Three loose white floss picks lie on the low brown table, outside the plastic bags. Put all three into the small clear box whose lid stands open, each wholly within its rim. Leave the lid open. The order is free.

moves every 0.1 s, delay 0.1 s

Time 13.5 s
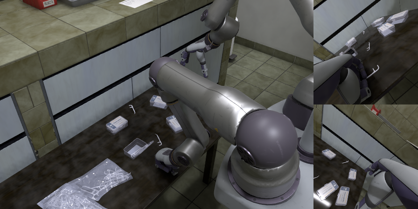C539 R537670518500600500427500569106t516488636i528615637m506616638r482616634 L509741439503600502565500424000t517459612i524443613m506464599r489469588

hold
Lt500496501
hold
Lt500498501i500499501
Lt501500500i500501500m500501499r500500499
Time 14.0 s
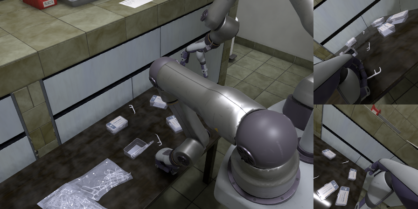C539 R537670518500600500427500569106t516488636i528615637m506616638r482616634 L509741439503600502565500424000t517457612i523444613m506464598r489469588

Lt501499499i500502499m500502495r500501496
Lr500502495
L500502499m500502495r500501495
L500498499t501498500i500502500m500502495r500501495
L500494499t501497499i500503499m500502495r500501495
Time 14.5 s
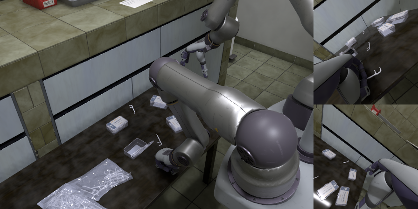C539 R537670518500600500427500569106t516488636i528615637m505616638r482616634 L509741439503600502565500424000t517457612i523445613m506466593r489471583

L500490500t501496498i500504498m500502495r500501495
L500487500t501495498m500501495r500501495
L500485501i500504497m500501495r500501495
L500484500t501496498m500501495r500501495
L500484500t501498499i500503498m500500497r500499497
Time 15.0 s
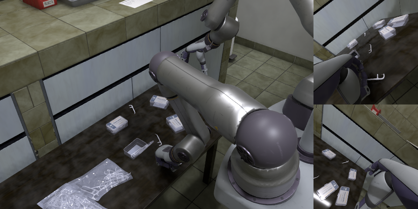C539 R537670518500600500427500569106t516488636i528615637m506616638r482616634 L509735439503600502565500424000t517456612i523445614m506468586r489472576

L500488500m500499500r500499500
L500494500m500499502r500499502
Lm500499503r500500503
hold
Lt501496499m500500499r500500499
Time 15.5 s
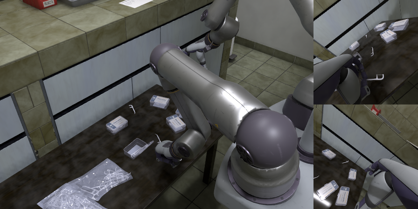C539 R537670518500600500427500569106t516488636i528615637m506616638r482616634 L509730439503600502565500424000t517456612i523445614m506467585r489472575

Lt501496498i500504497m500500497r500500497
Lm500501496r500500496
L501500500m500501496r500500497
Lt501498499i500503498m500500499r500500499
Lm500500502r500500502
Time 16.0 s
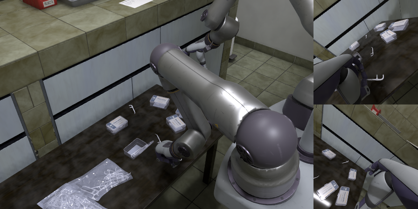C539 R537670518500600500427500569106t516488636i528615637m505616638r482616634 L509730439503600502565500424000t517456612i523445614m505468581r489472572

Lm500499504r500500504
hold
L500499501t501497499r500500501
L499492501t501496498i500504497m500500499r500500498
L497483502499499501500m500501497r500500497
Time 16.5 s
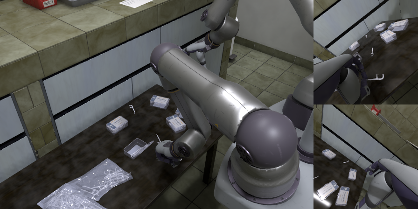C539 R537670518500600500427500569106t516488636i528615637m505616638r482616634 L509730439503600502565500424000t517456612i523445614m505467585r489472575

L492474505497497501500m500501496r500500497
L485469509495494502500m500501496r500500497
L474469516493491503500m500500497
L465472521490488503500t501498499i500503498m500499500r500499500
L463479523489486503500m500499503r500500503
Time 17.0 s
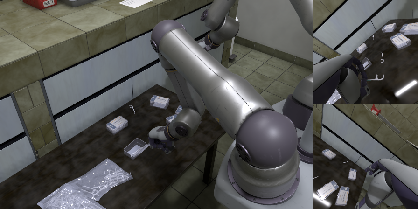C539 R537670518500600500427500569106t516488636i528615637m505616638r482616634 L499715444499600494573497432000t517456612i523445614m506468580r489472571

L466488523489486502500m500499505r500500504
L466495523489487501500
L467501522490488501500t501497499m500500502
L469508520491489500500t501496498i500504497m500501499r500500499
L472515517491490500500m500501497r500500497
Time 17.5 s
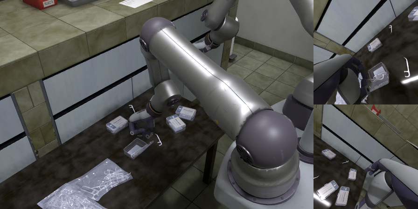C539 R537670518500600500427500569106t516488636i528615637m506616638r482616634 L481711456499597474588488454000t517457612i523445614m506467585r489472575

L478519513493492500500t501495498m500501496r500500496
L485522509496495500500m500500496
L492519504499498500500t501498499i500503498m500500499r500500499
L497515501500499500500m500500502r500500502
L499509501m500500504r500500504
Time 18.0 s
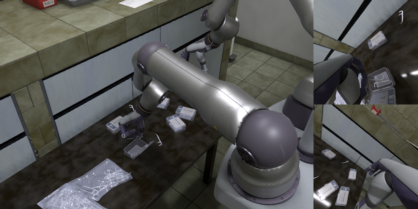C539 R537670518500600500427500569106t516488636i528615637m505616638r482616634 L472721461504594465592483465000t517456612i523445614m506468580r489472571

Lm500499505
L500500500t501497499m500499503
Lt501496498i500504497m500500499r500500499
L500501500m500500497r500500497
L500506500t501495498m500501496
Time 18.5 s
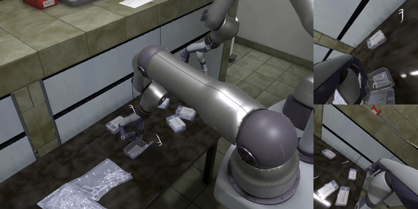C539 R537670518500600500427500569106t516488636i528615637m506616638r482616634 L472723461504594465592484465000t517456612i523445614m506468584r489472574

L499512499m500500496r500500497
L499515499t501497499i500503498m500500498
L499515499m500500502r500500501
L499513499m500500504r500500503
L500509500m500500505r500500504
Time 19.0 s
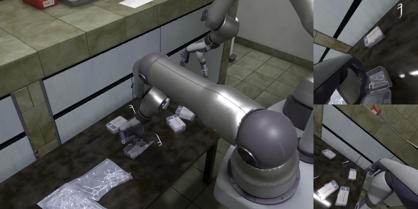C539 R537670518500600500427500569106t516488636i528615637m505616638r482616634 L472729460504594465592484465000t517456612i523445614m505468582r489472572

L500505500r500500504
Lm500499502
hold
Lm500500501
Lm500500501
Lt500501500i500499499m500499504r500499503
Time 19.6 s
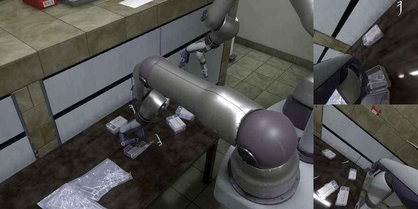C539 R537670518500600500427500569106t516488636i528615637m505616638r482616634 L472731460503594465592484465000t517456612i523445614m505467586r489472576

Lt500505501i501492500m500498508r500498508
Lt499508501i501488500m500497510r500498510
Lt500508502m500497509r500498509
Lr500499505
Lt500502499
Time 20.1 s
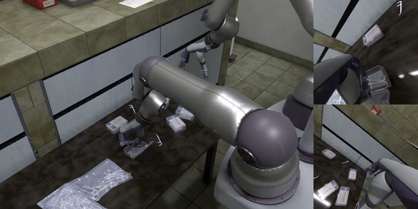C539 R537670518500600500427500569106t516488636i528615637m505616638r482616634 L472731460503594465592484465000t517464614i524434614m506464597r489469587

Lt500501499
L500499500
L502492501
L504485502501498500500
L511479505503495501500
L520479507506492501500
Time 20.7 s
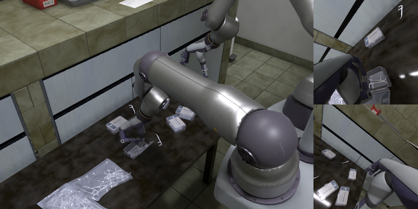C539 R537670518500600500427500569106t516488636i528615637m505616638r482616634 L473727461504594467593484467001t517465613i525433614m505463599r489469588

L531482511509488501500
L539489514512485502500
L543497515513483503500
L544503515512483504500
L539509513510485504500
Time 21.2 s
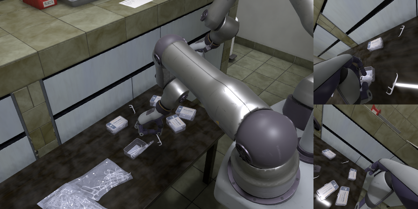C539 R537670518500600500427500569106t516488636i528615637m505616638r482616634 L492721469505599488599493490001t517465613i525433614m506463599r489469588

L532512512509487504500
L525514509507490503500
L519515507505493502500
L512514505504495501500
L507512502502498501500
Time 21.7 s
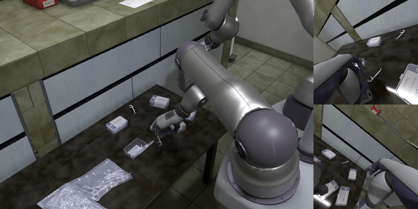C539 R537670518500600500427500569106t516488636i528615637m505616638r482616634 L507728474500600502600500509001t517465613i525433614m505463599r489469588

L502507501
L500502500500500500500
L500500500
L500500500
L499501500
L494505502
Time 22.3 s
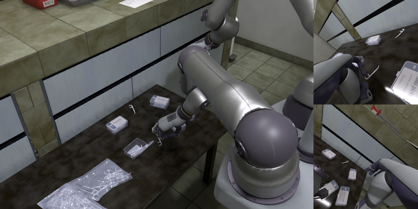C539 R537670518500600500427500569106t516488636i528615637m505616638r482616634 L508730475500600503599500511001t517465613i525433614m505463599r489469588

L489510503
L487513503
L489513503
L491513503501500500500
L494512502
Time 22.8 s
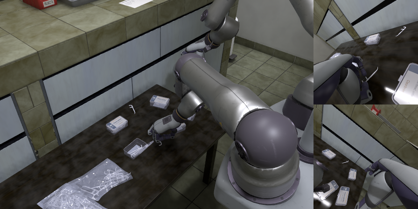C539 R537670518500600500427500569106t516488636i528615637m505616638r482616634 L503735476500600503599500511001t517465613i525433614m506463599r489469588

L496510501
L497509501
L499508501
L500505500
L500504500
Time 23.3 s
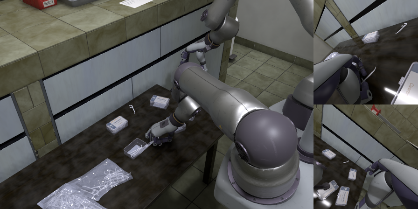C539 R537670518500600500427500569106t516488636i528615637m506616638r482616634 L500741477500600504599500511001t517465613i525433614m506463599r489469588

Li500499501
Lt501500501
hold
Lt501498501i500501501
Lt501496501i500504501
hold
Lt501496501i500504501
Li499504501
Li499504501
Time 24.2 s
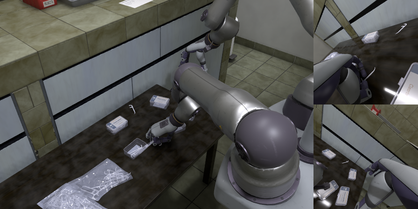C539 R537670518500600500427500569106t516488636i528615637m506616638r482616634 L500741477500600504599500511000t517462612i524438613m506463599r489469588

Lt500498501i499504501
Lt500497500i499504500
Lt500496500
Lt500496500
hold
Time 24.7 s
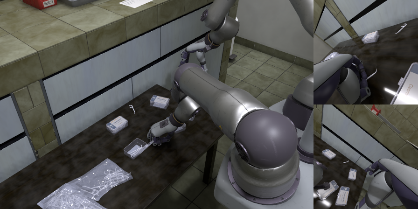C539 R537670518500600500427500569106t516488636i528615637m506616638r482616634 L500741477500600504599500511000t517458612i523444613m506463599r489469588

Lt500497501
Lt500497501
hold
Lt500497500
hold
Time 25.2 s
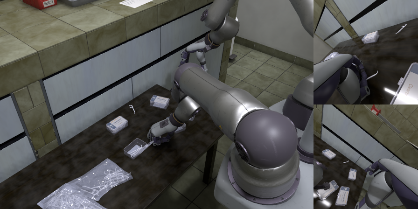C539 R537670518500600500427500569106t516488636i528615637m506616638r482616634 L500741478500600504599500511000t517456613i523444614m505463599r489469588

Lt501499499i500502499m500501499r500500499
Lt501498498i500503498m500502495r500501496
Lr500502495
L500500499m500502495r500501495
L500496499m500502495r500501495
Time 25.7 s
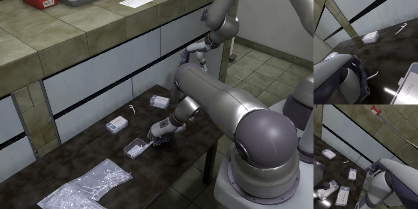C539 R537670518500600500427500569106t516488636i528615637m505616638r482616634 L500741477500600504599500511000t517457612i523445613m506465595r489470585

L500492500t501496498i500503498m500502495r500501495
L500489501i500504498m500502495r500501495
L500486501m500501495r500501495
L500484500t501496498m500501495r500501495
L500483500t501498499i500502498m500501495r500500495
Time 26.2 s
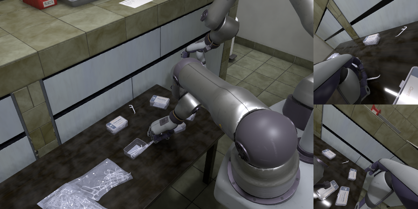C539 R537670518500600500427500569106t516488636i528615637m506616638r482616634 L500736477500600504599500510000t517456612i523445614m506468587r489472577

L500485500m500500497r500499498
L500491500m500499500r500499501
Li500503498m500499502
Lt501497499m500500501r500500501
Lt501496499i500504498m500500499r500500499
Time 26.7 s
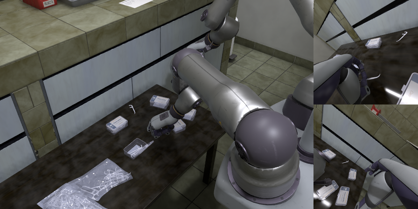C539 R537670518500600500427500569106t516488636i528615637m505616638r482616634 L500730477500600504599500510000t517456612i523445613m506467584r489471575

L500500499t501496498i500504497m500500497r500500497
L495496497498502500500m500500496
L489493495495503500500r500501497
L482492492491505499500i500503498m500501498
L476492489489507499500t501498499m500500501r500500501
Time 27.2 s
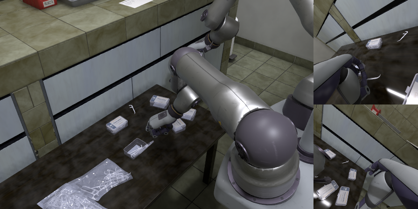C539 R537670518500600500427500569106t516488636i528615637m505616638r482616634 L498729476500600500600500508000t517456612i523445614m506468581r489471572

L471492486486509500500m500500504r500500503
L469493484485509501500m500499505r500499504
L470494486486509501500r500500503
L472495487487508501500
L476496488488507501500t501496499m500500499r500500499
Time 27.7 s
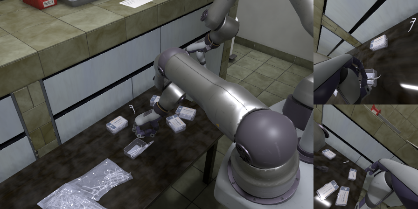C539 R537670518500600500427500569106t516488636i528615637m505616638r482616634 L483725468498597476600500492000t517456612i523445614m505467585r489471575

L481497490490506501500t501496498i500504497m500501497r500500497
L486499493493504502500m500501496r500500496
L490500495495503502500m500501496
L494500497t500498499i500503498m500500499r500500499
Lm500500503r500500503
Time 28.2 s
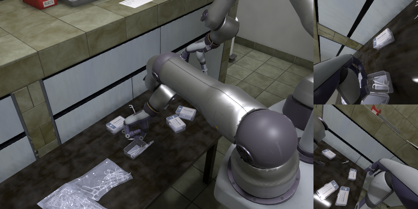C539 R537670518500600500427500569106t516488636i528615637m505616638r482616634 L473723462493592460598500482000t517456612i523445614m506468581r489472572

Lm500499504r500500504
Lm500499504r500500504
hold
L501505500502497499500m500500502
L501510499504493499500r500500501
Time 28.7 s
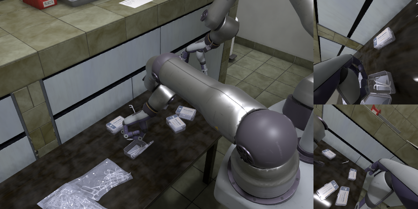C539 R537670518500600500427500569106t516488636i528615637m505616638r482616634 L472723462492591460598500482000t517456612i523445614m506467585r489472576

L501515498505491500500
L501517498505491500500
L501516499504493499500
L500512500
L500507500501499500500
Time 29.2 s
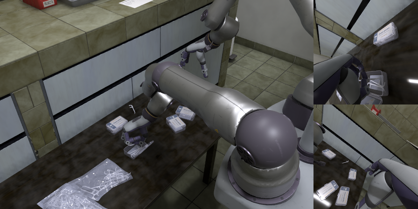C539 R537670518500600500427500569106t516488636i528615637m506616638r482616634 L473731462499594466600500496000t517456612i523445614m505467586r489472576

hold
hold
hold
Rt519510502i501508497m500504500r500501500
Rt553542496i502523488m500514497r499509497
Rt565575477i504532481m500532492r498518493
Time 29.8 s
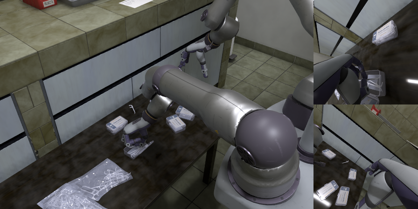C539 R537670518500600500427500569106t520489636i529616637m506616638r482616634 L473732462499594467600500497000t517456612i523445614m506467586r489472576

Rt542596455i504533474m500543480r496536479
Rt496589449i502521482m500534480r497531481
Rt476557465i501510489m500519485r498523482
Rt483523485m500507493r499507493
Rt493505498i500500499m500494506r500500499
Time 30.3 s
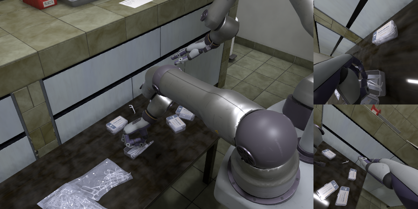C539 R537670518500600500427500569038t572606587i533656609m506664617r478655613 L473732462499594467600500497000t517456612i523445614m506467586r489472576

Rt496493510i499488511m500451526r503473519
Rt488485517i498479518m500391511r508416522
Rt477479518i497474520m500378468r510381484 Li500502498
Rt478483511m500413445r508400451
Rt483492503r504449449
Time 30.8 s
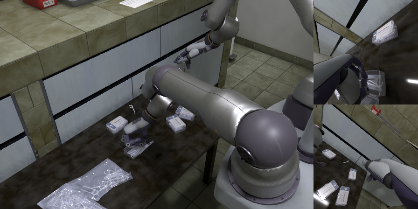C539 R537670518500600500427500569000t553597600i531637625m505563632r486576633 L473732462499594467600500497000t517456612i523445614m505467586r489472576

Rt492496500i499493503
Rt496497502m500498492r500497490
Rt500497501r500499493 Lt500499499i500500499m500499502r500500502
Rm500500497r500499495 Lt500501500i500498500m500498507r500499507
Rt500499500 Lt500505502i500494500m500497509r500498509
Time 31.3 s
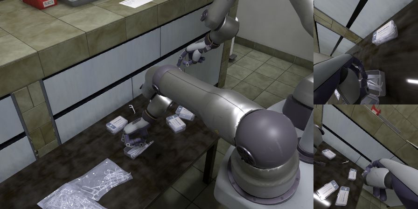C539 R537670518500600500427500569000t536587604i529624632m506527584r489525580 L473732462499594467600500497000t517456612i523445614m505467587r489472577

Lt500510501i501489501m500498508r500498508
Li501490500m500498506r500499505
Lr500499503
Lt500501500i500498500
hold
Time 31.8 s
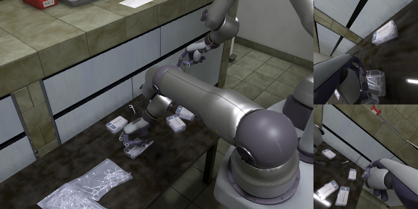C539 R537670518500600500427500569000t536586604i529624632m506528583r489525577 L473732462499594467600500497001t517466613i525433614m506464598r489470587

R499501500 L500499500
R494505501 L499492499
R487509502501501501500 L497483497501502500500
R480515504 L493474493503507500500
R475520505501502501500 L489469488505511500500
R469525506501502501500 L483465481507517499500
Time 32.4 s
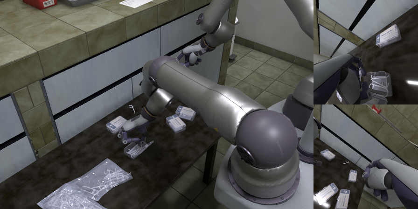C539 R531674519499600501428499569000t536586604i529624632m505528583r489525577 L472726460497595469600500492001t517465613i525433614m506464598r489469588

R464529506502502501500 L478464475509522498500
R462531507502503502500 L477468473510523496500
R463531507502503502500 L479474473509523495500
R462533507502502502500 L480478476508521496500
R462534507502502502500 L483482479507518496500
